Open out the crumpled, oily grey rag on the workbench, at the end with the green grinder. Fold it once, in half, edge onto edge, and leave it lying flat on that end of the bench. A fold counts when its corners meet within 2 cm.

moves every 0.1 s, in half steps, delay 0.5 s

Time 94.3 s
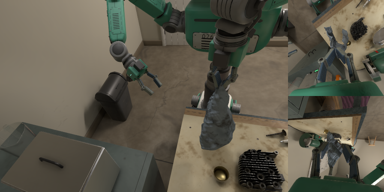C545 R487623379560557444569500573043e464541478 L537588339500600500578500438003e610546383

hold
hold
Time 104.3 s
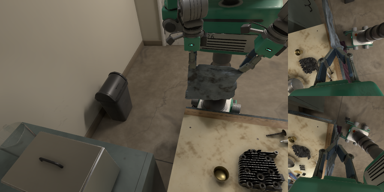C545 R528607389501600498532502595003e524523470 L570608375461591514534500594003e657522408

hold
hold
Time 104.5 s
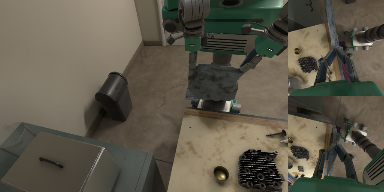C545 R528607390500600500532500595003e523523469 L570608375460591513532500595003e659523407

hold
hold
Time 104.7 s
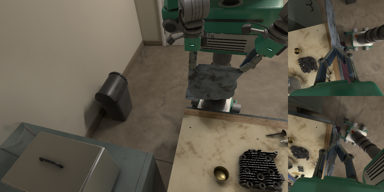C545 R528607390500600500532500595003e523523469 L570608375459590513532500595003e659523407

hold
hold
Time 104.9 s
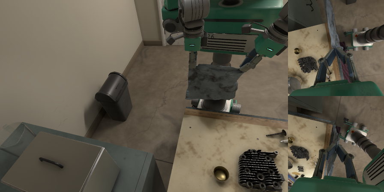C545 R528607390500600500532500595003e523523469 L570608375459590513532500595003e659523407

hold
hold
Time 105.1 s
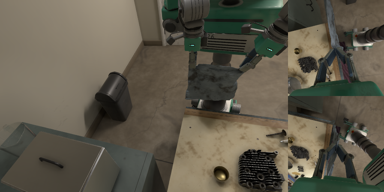C545 R528607390500600500532500595003e523523469 L570608375459590513532500595003e658523407

hold
hold
